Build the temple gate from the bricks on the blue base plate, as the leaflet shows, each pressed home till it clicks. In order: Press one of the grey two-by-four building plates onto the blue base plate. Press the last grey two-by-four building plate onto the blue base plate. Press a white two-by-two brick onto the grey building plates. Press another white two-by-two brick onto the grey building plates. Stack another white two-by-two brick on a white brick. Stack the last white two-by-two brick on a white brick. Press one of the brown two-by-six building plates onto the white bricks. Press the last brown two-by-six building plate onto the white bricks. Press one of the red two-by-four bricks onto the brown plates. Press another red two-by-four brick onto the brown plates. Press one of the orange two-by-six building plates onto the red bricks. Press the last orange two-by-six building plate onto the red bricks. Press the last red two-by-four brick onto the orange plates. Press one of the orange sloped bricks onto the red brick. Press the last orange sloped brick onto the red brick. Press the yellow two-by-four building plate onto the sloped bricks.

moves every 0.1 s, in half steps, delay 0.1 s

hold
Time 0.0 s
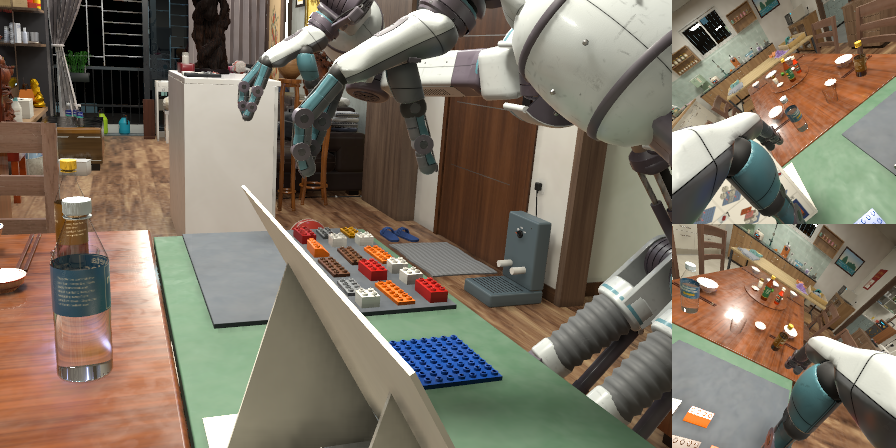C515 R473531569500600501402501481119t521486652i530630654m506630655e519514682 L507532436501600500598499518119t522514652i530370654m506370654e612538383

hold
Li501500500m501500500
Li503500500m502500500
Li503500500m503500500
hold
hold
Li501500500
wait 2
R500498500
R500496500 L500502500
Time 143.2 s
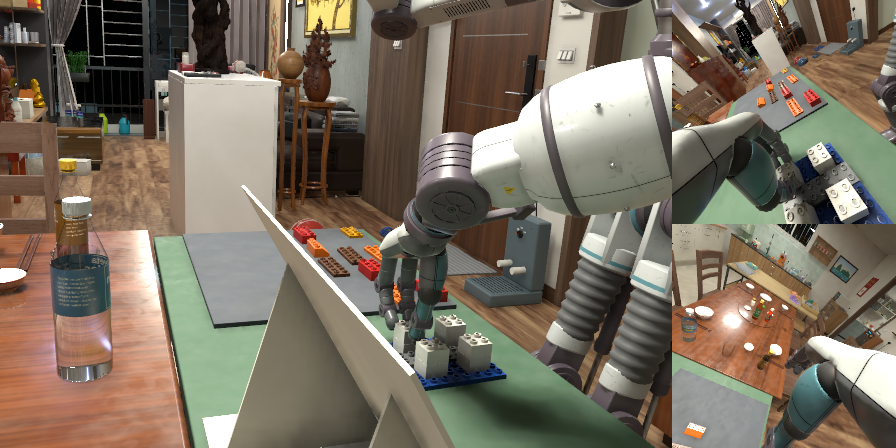C515 R473474570500600501402500481119t521486652i530630654m506630655e531474671 L527590458501600502537502407026t520466653i534420654m508419654e626491392

L500500500t500501500i500499500m500499500
L500498500
L500490500t500500499i500499500m500499500
L500478500t500501500i500499500m500499500
L500466500t500502500i500497500m500497500
L503466500i500496500
L501478499t501501500
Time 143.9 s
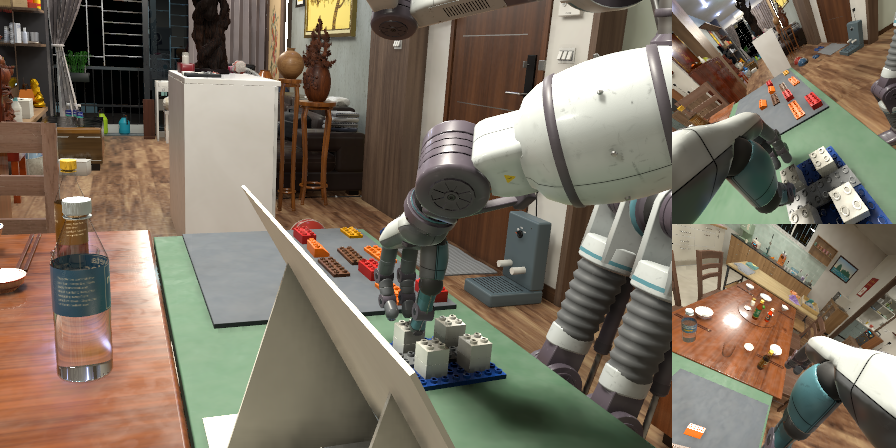C515 R473474570500600501402500481119t521486652i530630654m506630655e531474671 L527586458501600502537502407032t520469653i534417655m508416654e627489391

hold
Lm501499500
hold
L500500503t500499500i500502500m500501500e494494500
L499494510t500496501i500505500m500505500
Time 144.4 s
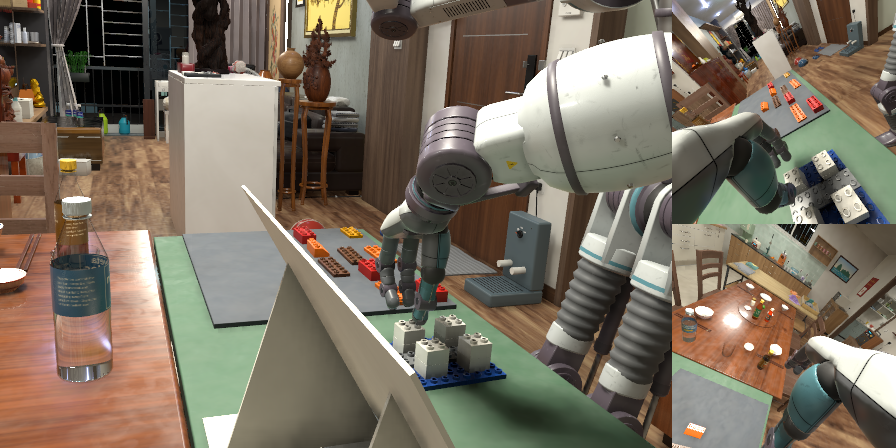C515 R473474570500600501402501481119t521486652i530630654m506630655e531474671 L527583458502600502537501407035t521470653i534414655m509414654e627487390

L493488521500496500500t500492501i500508500m500508500
L488492545499486499500t500490500i500507500m500510500
L480496565499476499500t500495500i500505500m500505500
L474498579500464500500t500496500i500505500m500504500
L473498583499456501500t501494498i499504499m500502499e486534517
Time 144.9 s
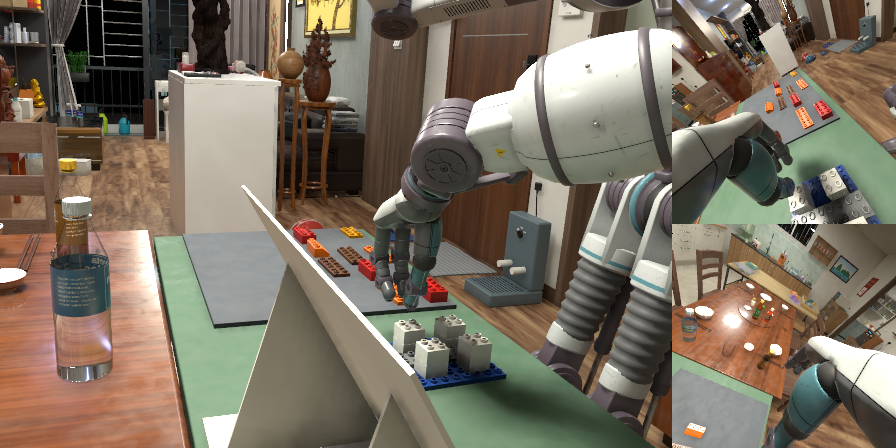C515 R473474569500600501402501481119t521486652i530630654m506630655e531474671 L524581467502600502546500411017t521461653i534423655m509424654e624488391

L474498590499450501500t500499500i500501500m500501500e496566530
L473498595499448501500t500497500i500502500m500501500e505602548
L470498597499444501500t501490497i499505498m500505498e502620565
L465498599497440503500t500501500i500501500m500499500e491620579
L465498602497440503500t500503501i500498501m500499501
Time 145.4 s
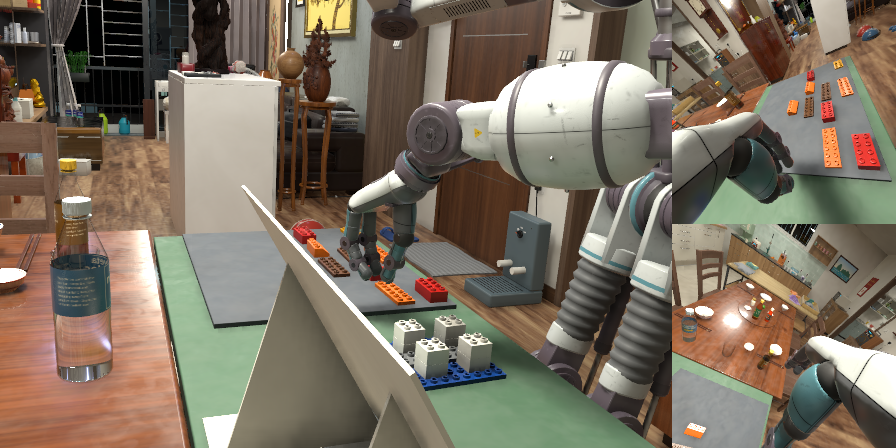C515 R473474570500600501402501481119t521486652i530630654m506630655e531474671 L517581490503600502579499439007t522455652i533428654m509427654e622507401

L465498604497440503500t499506502
L467498606497438503500
L467498606496438501500
L468498604497440500500
L467500603497440500500e444578651
